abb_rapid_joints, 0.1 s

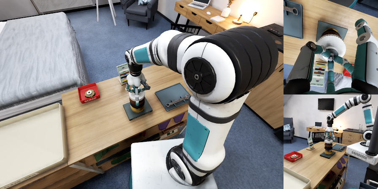R joints -22 10 117 0 54 -48, 476 169 232, 0 0 -100, 33 94 0, 16, tips 0 -15 132, 95 -31 142, 10 13 132, -10 13 133, -96 -31 143. Torso joints 724. Base. Head -5 54. Camera 15 182 821, 59 -6 -81, -9 -100 0
MoveAbsJ [-22.0,9.8,116.6,-0.2,53.5,-48.3], vmax, fine, tool0;
g_MoveTo 16.0;
Set_thumb [0.0,-15.2,132.0];
Set_index [94.5,-30.7,142.2];
Set_middle [10.3,12.5,132.5];
Set_ring [-9.6,13.4,132.7];
Set_little [-95.6,-31.2,142.6];
Set_torso [724.3];
Set_base [0.0,0.0,0.0];
Set_head [-5.3,53.8];

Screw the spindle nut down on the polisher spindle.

MoveAbsJ [-21.9,10.0,116.3,-0.2,53.8,-22.0], vmax, fine, tool0;
g_MoveTo 1.3;
Set_thumb [0.0,-8.2,126.5];
Set_index [89.5,-28.7,145.2];
Set_middle [4.1,6.8,127.1];
Set_ring [-5.1,7.0,127.8];
Set_little [-94.6,-31.2,142.6];
Set_base [0.0,-0.1,0.0];
Set_head [-5.2,53.9];
